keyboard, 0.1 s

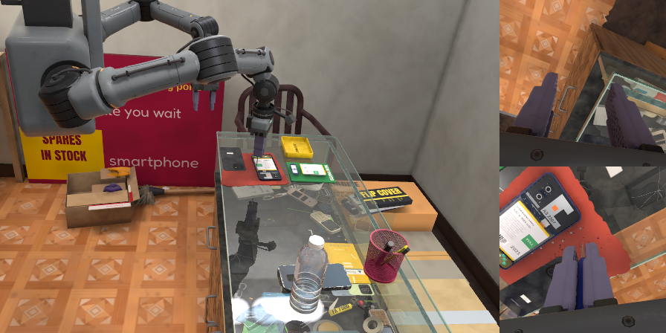R 90 657 1237, 0 100 0, -24 0 -97, 9. L -111 662 1566, 0 100 0, 95 0 31, 50. Base. Camera 1723, 5 50 87, 100 -9 0

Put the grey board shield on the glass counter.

R> a1 w10 q1 x9 B 0 1 -1.0
